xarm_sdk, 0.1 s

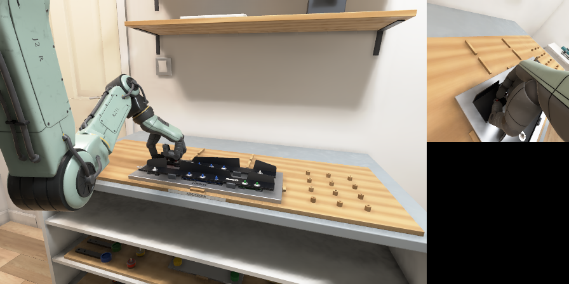R 509 175 33, 4 8 -100, 72 -69 -3, 2, tips 22 40 129, 24 69 130, 8 53 85, -13 49 75. Base. Camera -8 -375 312, 78 56 -27, 59 -81 3
arm.set_servo_cartesian([508.6, 174.8, 32.5, -178.5, -5.1, 46.0])
arm.set_gripper_position(14)
arm.move_thumb(22.0, 39.7, 128.5)
arm.move_index(24.4, 68.8, 130.5)
arm.move_middle(8.4, 52.8, 85.0)
arm.move_ring(-13.4, 49.2, 75.0)
base.move(0.0, 0.0, 0.0)

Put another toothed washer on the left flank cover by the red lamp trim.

arm.set_servo_cartesian([508.6, 174.8, 32.3, -178.5, -5.1, 46.0])
arm.set_gripper_position(12)
arm.move_thumb(22.0, 39.2, 128.0)
arm.move_middle(8.3, 52.7, 85.6)
arm.move_ring(-13.4, 48.7, 75.8)
